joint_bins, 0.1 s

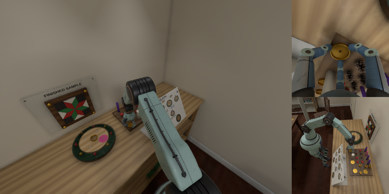R joints 19 53 82 2 40 -17, 549 -192 41, 0 0 -100, 100 -5 0, 50, tips 0 -33 146, 28 16 147, -29 17 147. Torso joints 315. Base. Camera 30 148 782, 56 -57 -60, -71 -70 0

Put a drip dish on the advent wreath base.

128 126 129 128 130 128 59 128 128 128 127 128 128 128 128 128 128 128 128 128
